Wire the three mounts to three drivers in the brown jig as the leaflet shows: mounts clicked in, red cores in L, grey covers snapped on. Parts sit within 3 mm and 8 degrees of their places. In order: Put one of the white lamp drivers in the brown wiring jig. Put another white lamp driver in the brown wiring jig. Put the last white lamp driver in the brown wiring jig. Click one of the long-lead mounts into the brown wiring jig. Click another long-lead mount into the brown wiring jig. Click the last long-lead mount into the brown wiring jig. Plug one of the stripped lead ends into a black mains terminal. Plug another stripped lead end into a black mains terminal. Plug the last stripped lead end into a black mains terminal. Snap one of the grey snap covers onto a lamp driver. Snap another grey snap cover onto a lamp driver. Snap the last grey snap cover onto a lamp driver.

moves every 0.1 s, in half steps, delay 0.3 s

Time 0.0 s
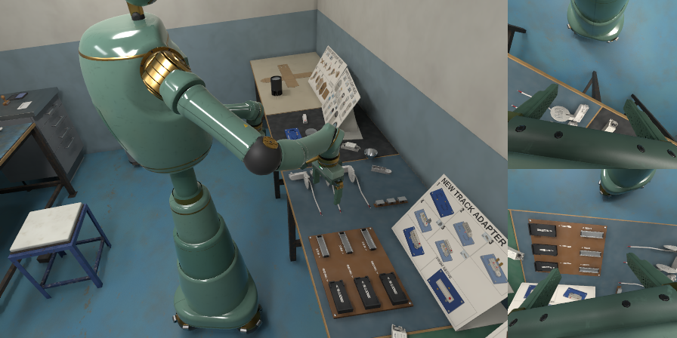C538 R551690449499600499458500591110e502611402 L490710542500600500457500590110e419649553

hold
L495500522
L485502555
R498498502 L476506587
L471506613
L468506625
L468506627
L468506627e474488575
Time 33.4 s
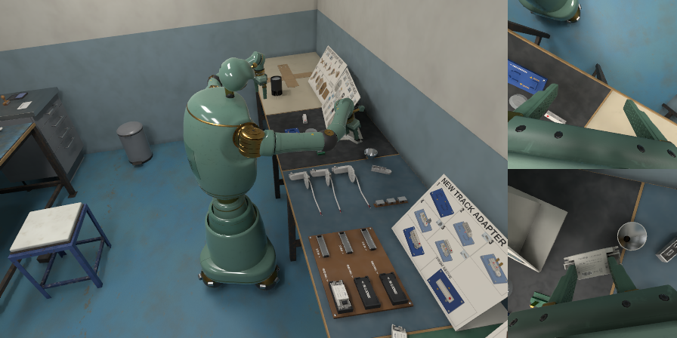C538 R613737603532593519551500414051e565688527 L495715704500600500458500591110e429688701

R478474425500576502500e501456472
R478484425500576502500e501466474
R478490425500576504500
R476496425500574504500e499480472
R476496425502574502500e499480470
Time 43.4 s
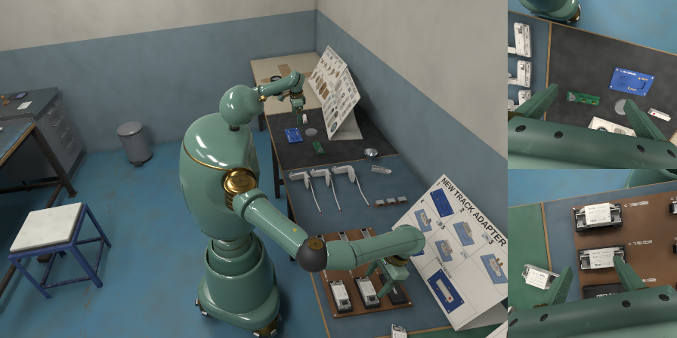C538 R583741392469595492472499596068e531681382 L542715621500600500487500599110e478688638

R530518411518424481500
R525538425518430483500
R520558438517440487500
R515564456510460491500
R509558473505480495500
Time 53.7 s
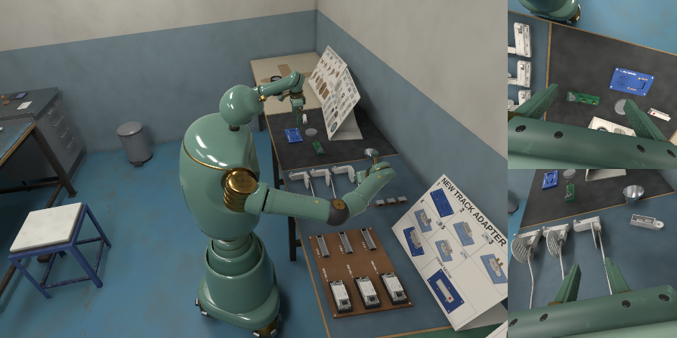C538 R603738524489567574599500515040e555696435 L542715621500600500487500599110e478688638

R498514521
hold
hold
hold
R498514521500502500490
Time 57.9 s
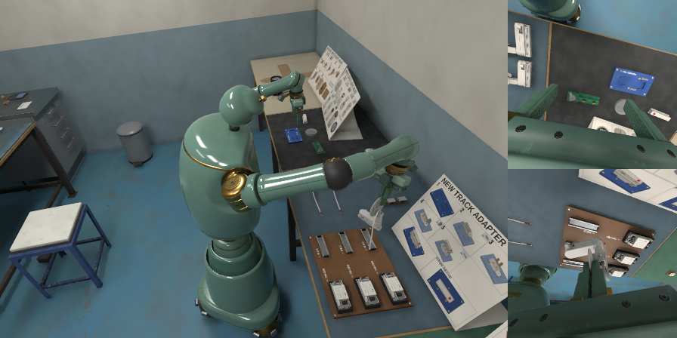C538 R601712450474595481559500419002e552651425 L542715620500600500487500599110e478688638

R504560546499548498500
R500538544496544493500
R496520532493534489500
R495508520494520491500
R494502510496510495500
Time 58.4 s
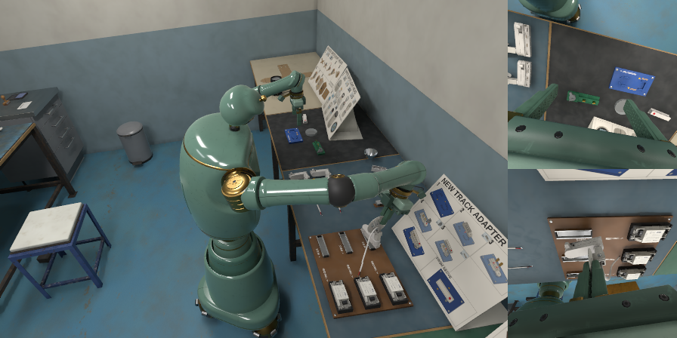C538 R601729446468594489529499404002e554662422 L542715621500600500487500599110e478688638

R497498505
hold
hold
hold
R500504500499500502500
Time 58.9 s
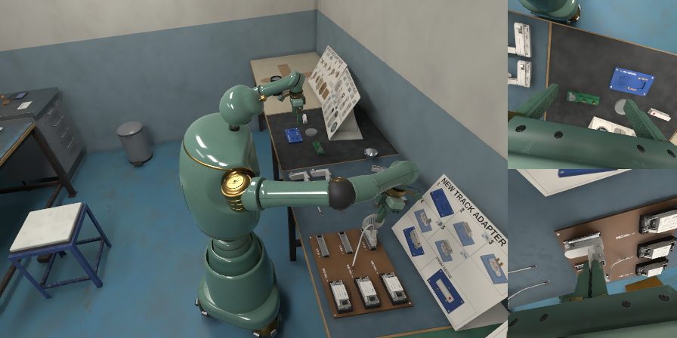C538 R600732451472596491511493401002e554664421 L542715620500600500487500599110e478688638

R500508500497500505500
R500510500
R500508500
R492504502
R489502505
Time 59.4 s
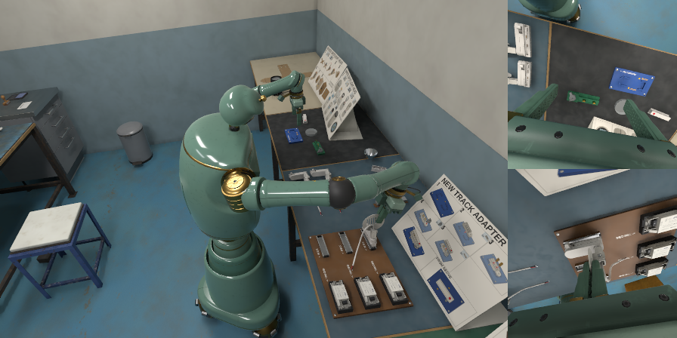C538 R601733452470595490511493401002e555665423 L542715620500600500487500599110e478688638

R493502504
R498506501504500505500
R507510494507500511500
R510512491508500512500
R506518492506500509500
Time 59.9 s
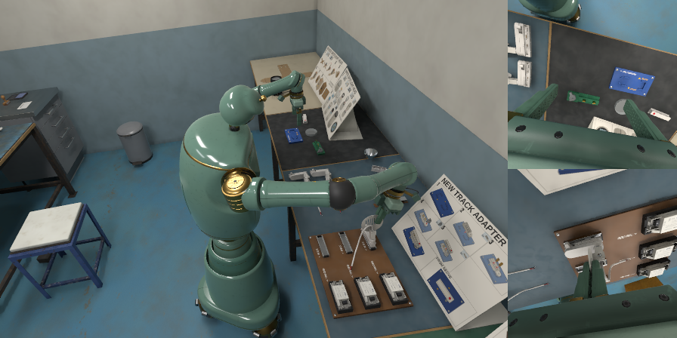C538 R600735452471595489512492401002e555665422 L542715620500600500487500599110e478688638

R503522495505500503500
R499520496
R498516499
R498504499
R498494499
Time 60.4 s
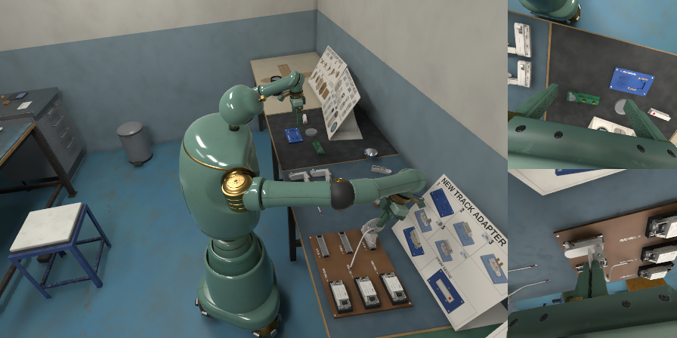C538 R602737451464593495512500401002e556670426 L541715620500600500487500599110e478688638

R498492501
hold
hold
hold
R498492501499500498538
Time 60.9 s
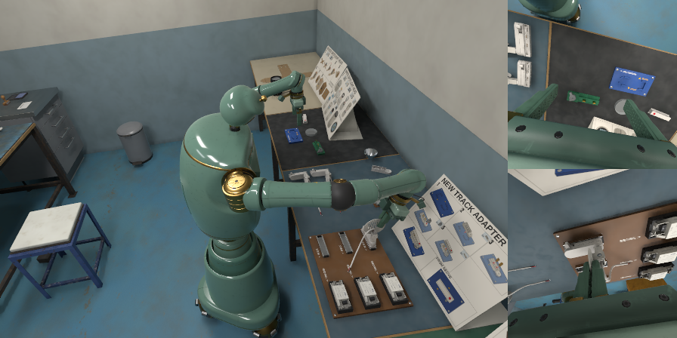C538 R602738451464593495512500401002e556669426 L542715620500600500487500599110e478688638

hold
hold
hold
R506482500
R517450502
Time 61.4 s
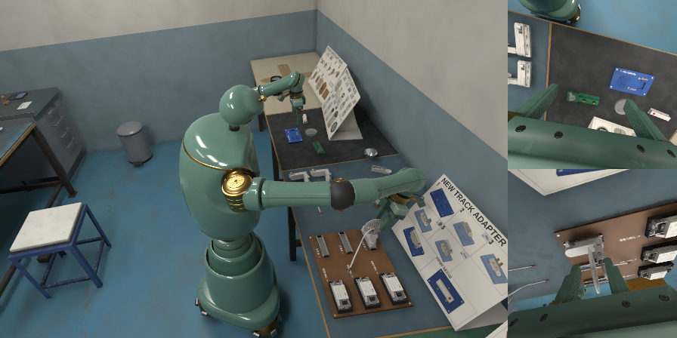C538 R602736451465594495512500401040e556669425 L541715621500600500487500599110e478688638

R516436529502492493500
R502450576503478482500
R487474603507464471500
R479494612512452461500
R472508609519444455500
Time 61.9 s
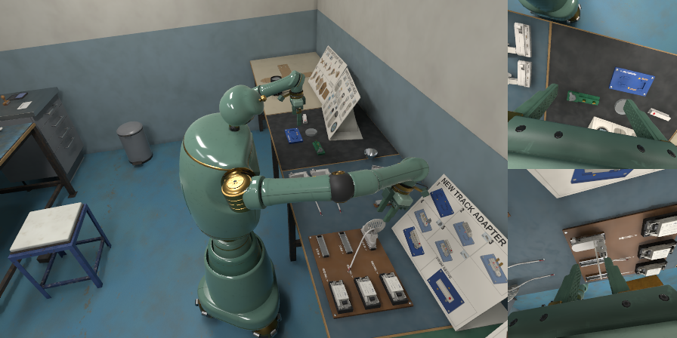C538 R605727456469595495517500401040e556664429 L542715620500600500487500599110e478688638

R466516603525442456500
R460520598531442461500
R457522595536442463500
R453526594541442468500
R446526591544440471500
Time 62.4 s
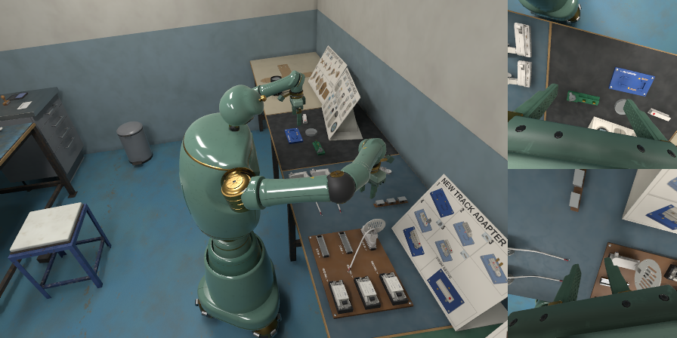C538 R598727485507600505561499421040e555660424 L542715620500600500487500599110e478688638

R444528592546440477500
R441530595549442482500
R443534594548444487500
R451534588545450492500
R461534577538460496500
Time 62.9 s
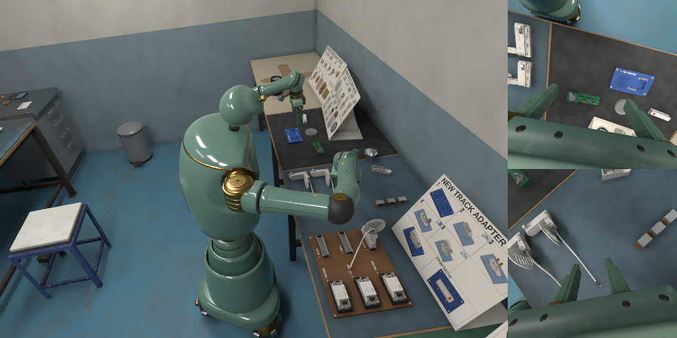C538 R584734512518585550594500466040e554674416 L542715620500600500487500599110e478688638

R471532562529470498500
R483526544519480501500
R492516525511490501500
R497508511
hold
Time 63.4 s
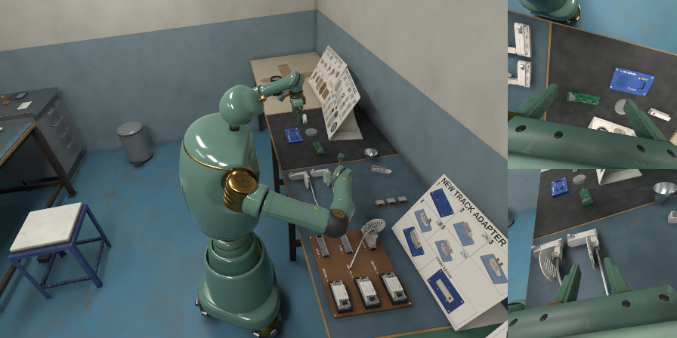C538 R573743533496562578600500504040e553696421 L542715620500600500487500599110e478688638

hold
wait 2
R498514521500500500490
R497526542502500499500
R498528544
R497522536
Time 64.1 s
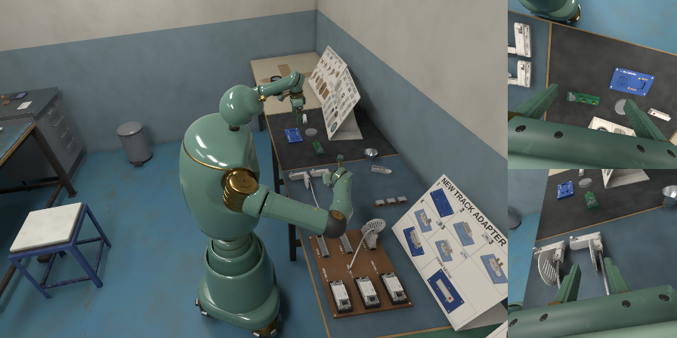C538 R572745535494560580600500507040e552700424 L542715620500600500487500599110e478688638

R496516524
R499508513
R501502504
R500500500
R498500501500500500470
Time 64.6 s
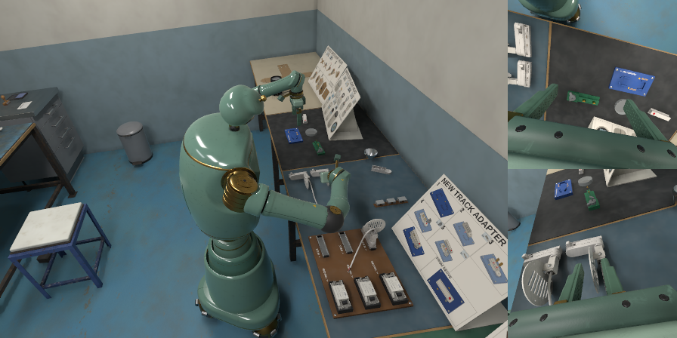C538 R571752545494559581600500507030e552705434 L542715620500600500487500599110e478688638

hold
R499498498
R499498498
hold
hold
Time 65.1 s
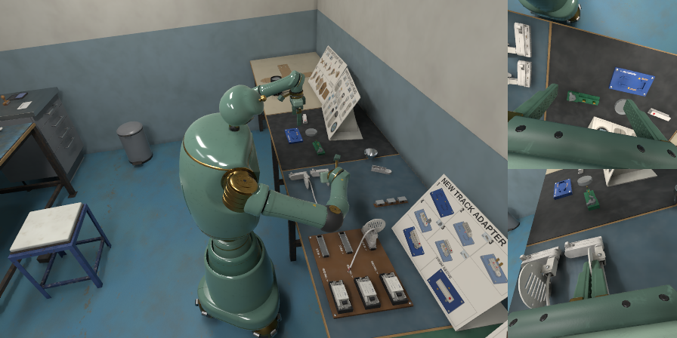C538 R571752546494559581600500507002e552705435 L542715620500600500487500599110e478688638

R498464501
R499426496498502501500
R501402481484510502500
R501394466469520507500
R503404449453530509500
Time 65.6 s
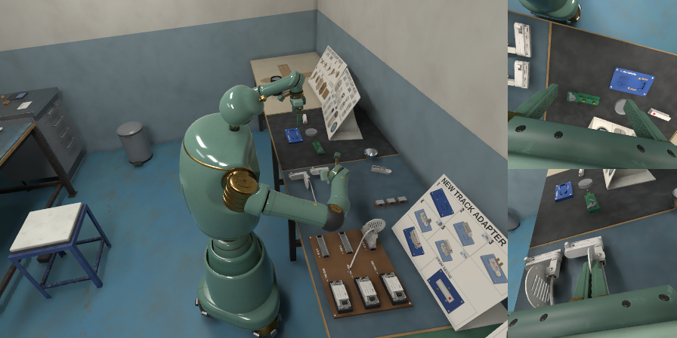C538 R572747546494559580600500507002e553703434 L542715620500600500487500599110e478688638

R503420435443538511500
R504430424439540513500
R503438414436540515500
R506446399437542519500
R508454384439540521500
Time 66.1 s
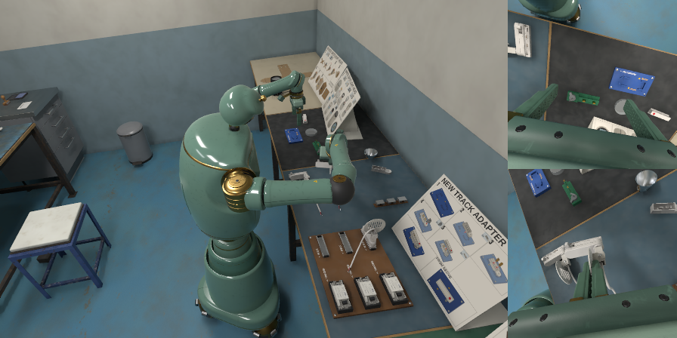C538 R573722533506585552598505480002e557671433 L542715621500600500487500599110e478688638

R510470371448536523500
R512484362455534525500
R511494360463532525500
R511498364471528522500
R507500365480524518500
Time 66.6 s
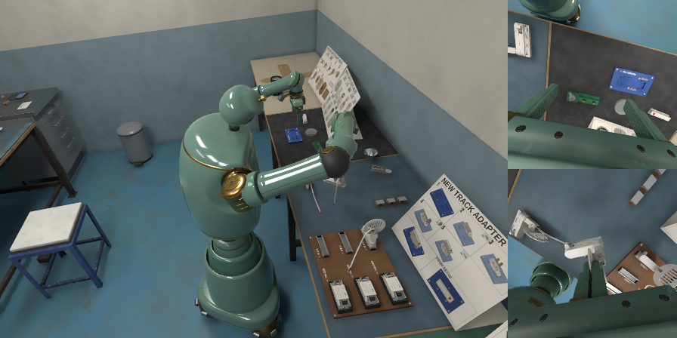C538 R575710502497600499583502444002e552646436 L542715621500600500487500599110e478688638

R503502367485522512500
R501506367488520509500
R501508367492520508500e469498424
R500512369495520505500
R496522381497520505500e468526420
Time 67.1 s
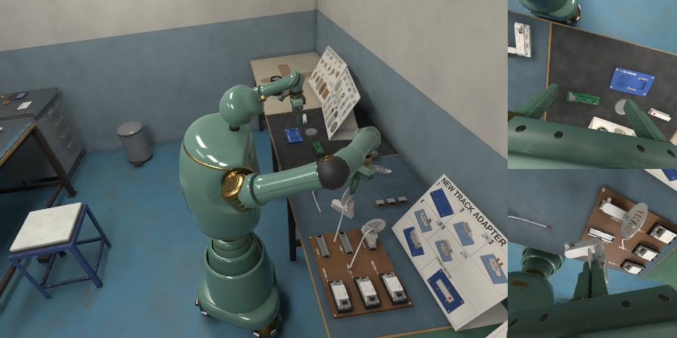C538 R578710464478596481566500425002e548643420 L542715620500600500487500599110e478688638

R499552434499522502500e493548450
R504578493501528502500
R507576531498540501500
R502558547499548496500
R497538542496542493500
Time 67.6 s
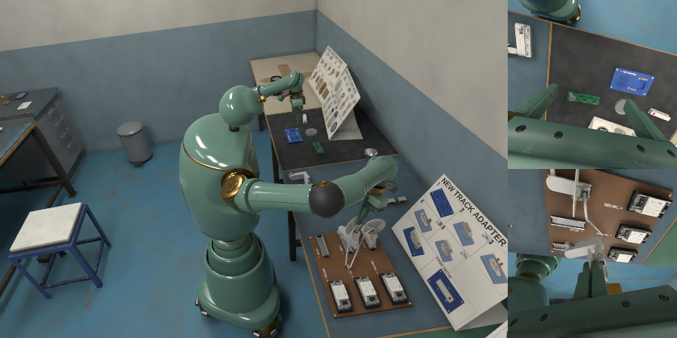C538 R578720438471594484549500413002e541648401 L541715620500600500487500599110e478688638

R494520531494532491500
R495508520495520491500
R494502510496510495500
R497500503
R498500501500502500500
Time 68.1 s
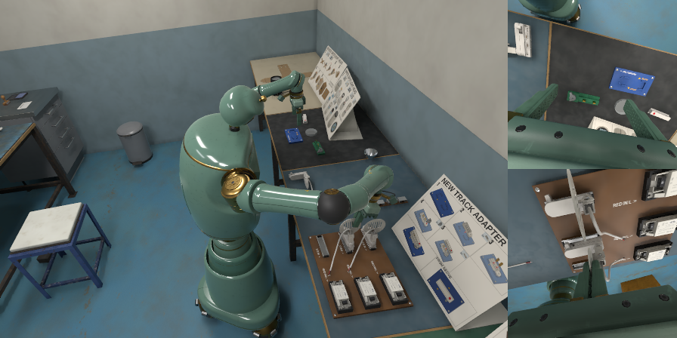C538 R578732448471595490515494401002e546658403 L542715620500600500487500599110e478688638

hold
R500498500
hold
hold
R500502500
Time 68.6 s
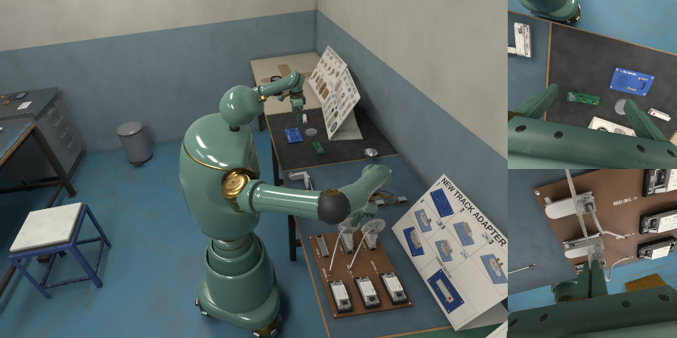C538 R577732449472596490512493401002e546659403 L542715620500600500487500599110e478688638

R500506500501500502500
R498508501
R498508501
R492504502
R489502505
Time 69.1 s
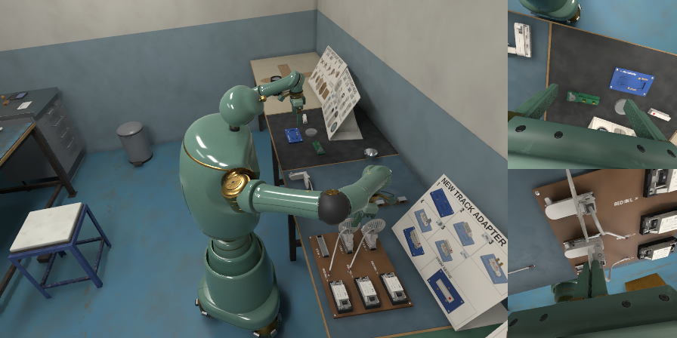C538 R578733449471595491512494401002e546659403 L542715620500600500487500599110e478688638

R493504504501500502500
R500506500502498506500
R507510496505498511500
R511512493509500512500
R506518492508500508500
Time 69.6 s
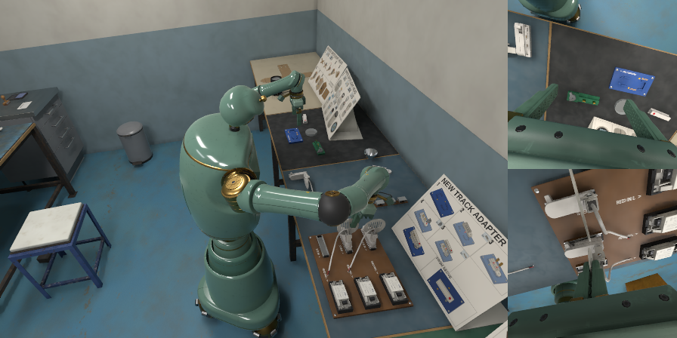C538 R577735450472595491512494401002e546660403 L542715620500600500487500599110e478688638

R503522495505500503500
R499518498
R498516499
R498504499
R498492499
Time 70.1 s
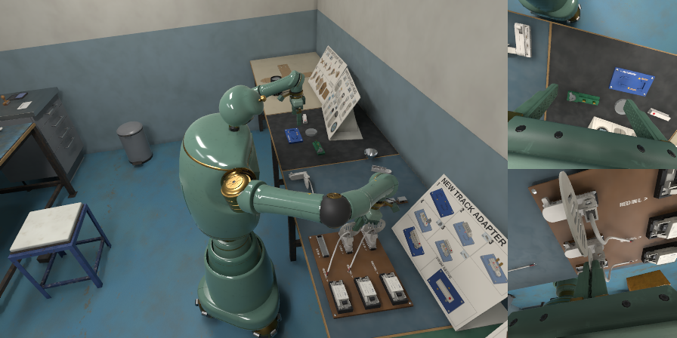C538 R579738448465593496512500401002e548663404 L541715620500600500487500599110e478688638

R498490501
hold
R498490501
hold
R498490501499500498538
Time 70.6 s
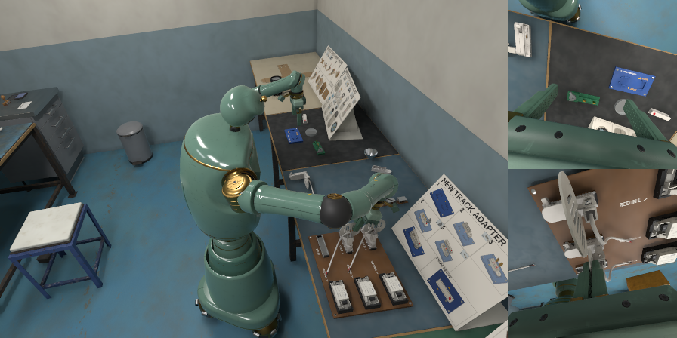C538 R579738448465594496512500401002e547663403 L542715620500600500487500599110e478688638

hold
hold
hold
R502496499
R513466501
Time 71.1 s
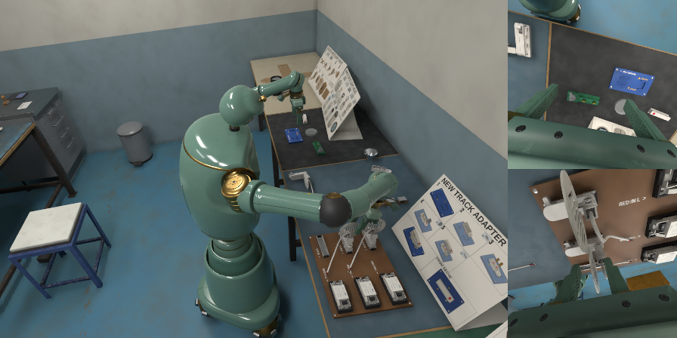C538 R579736448465594496512500401040e547662403 L541715620500600500487500599110e478688638

R524436512501498498500
R527440555503484489500
R527462600504470476500
R519486623509454464500
R506504627518444458500
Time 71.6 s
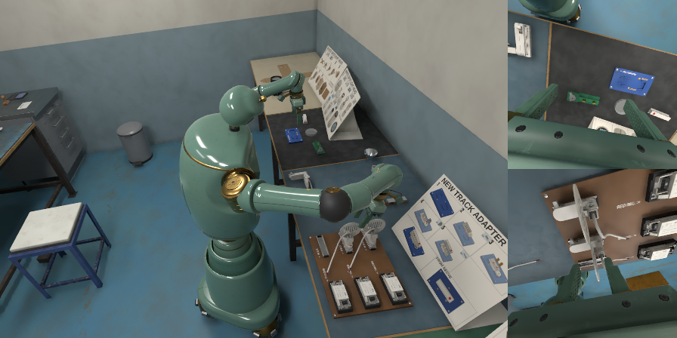C538 R583727451468595496514501401040e547659405 L542715620500600500487500599110e478688638

R489516619523440456500
R475522613528438457500
R463526606535438461500
R451528602539438467500e503536487
R444528598542438472500e503548487
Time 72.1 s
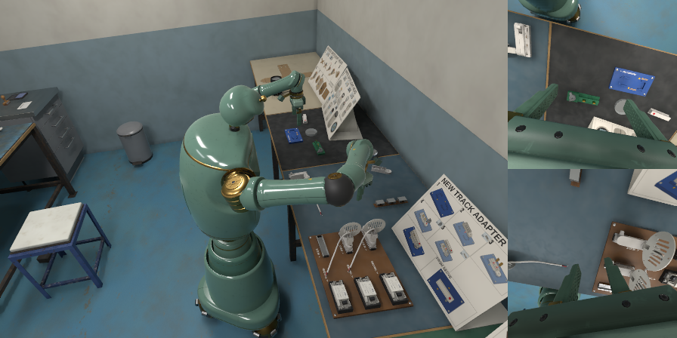C538 R584727484504600503559500420040e552657418 L542715620500600500487500599110e478688638

R438528598548438477500
R431530598549438482500
R424532595550438486500
R420532588548442493500
R419532576543450499500
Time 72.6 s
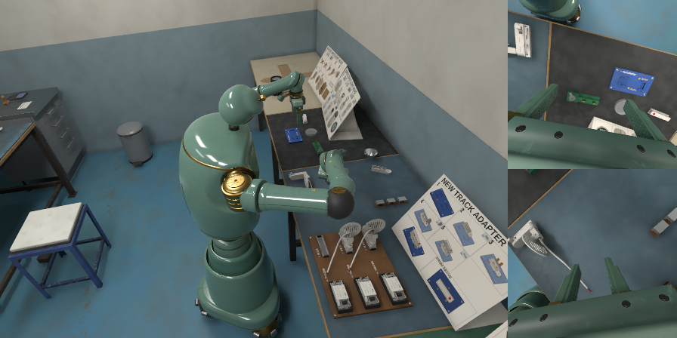C538 R570734512516587547594500467040e553668416 L542715620500600500487500599110e477688637

R431528560534462501500e499558521
R445522542525472501500e501540518
R463516525515484502500
R480510512
R489504505502498499500
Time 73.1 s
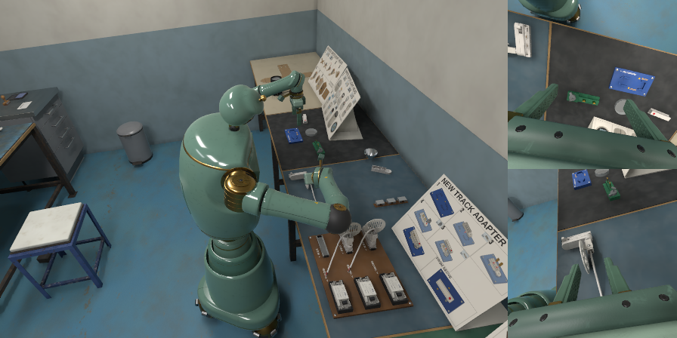C538 R550743532491563577599500512040e554689419 L542715620500600500487500599110e478688637

hold
hold
hold
R498514515501502502490
R496528530499504502500
R496530532
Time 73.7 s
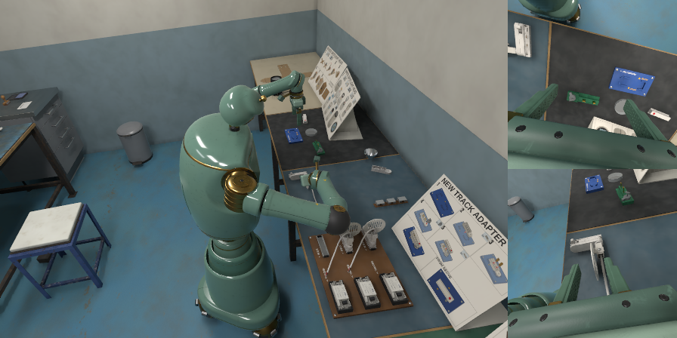C538 R547745535487559579599500517040e554693422 L542715621500600500487500599110e478688638

R497522528
R497512519
R497506511
hold
hold
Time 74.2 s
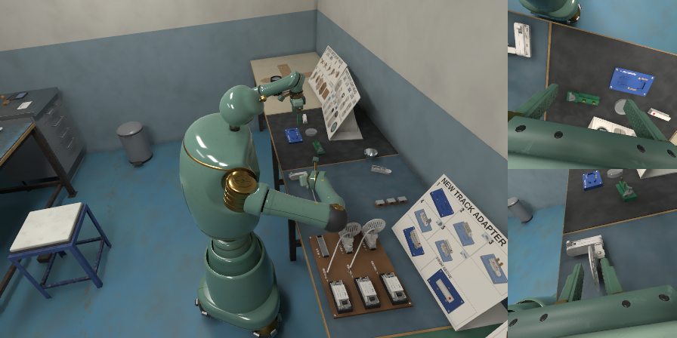C538 R546751542487560579599501515030e554698429 L542715621500600500487500599110e478688638

hold
R499500498500500500470
hold
hold
hold
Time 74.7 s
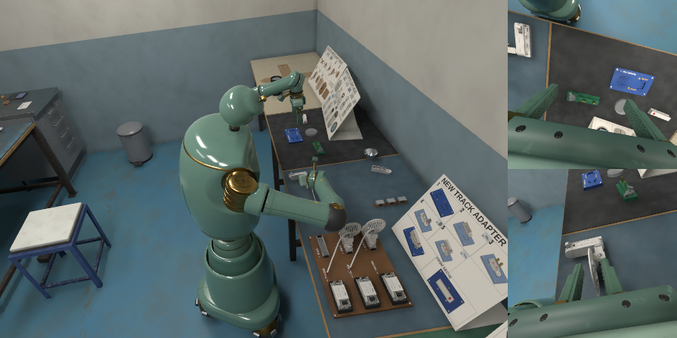C538 R546752543487560579599501515029e554699430 L542715620500600500487500599110e478688638

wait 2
R498464501
R501428498498502501500
R513404486486508502500e515420494
R528394472472518504500e516388500
R542404455454528504500
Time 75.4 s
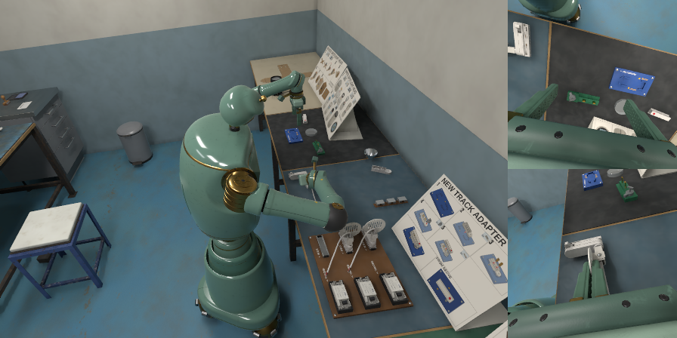C538 R546749543487560579599501515002e554697430 L542715620500600500487500599110e478688638

R553420442441536506500
R556428433438538507500
R553436421436538507500
R546444402434536510500
R535452385435532514500
